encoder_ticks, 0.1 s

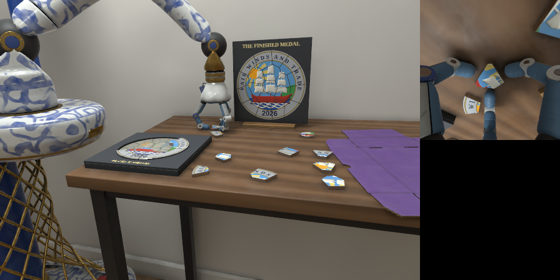R joints -45 51 -22 91 25 43 -1, 505 252 -1, 0 -1 -100, 98 22 0, 47, tips 0 -32 132, 28 15 132, -27 15 132. Torso joints 540. Base. Camera 738 -608 246, -27 91 -30, 96 27 -5
1535,2630,1794,3086,2335,2537,2036,47,0,-32,132,28,15,132,-27,15,132,540,0,0,2048

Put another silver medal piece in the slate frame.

1536,2634,1796,3084,2335,2537,2036,39,0,-28,132,24,13,133,-23,13,132,540,0,0,2048
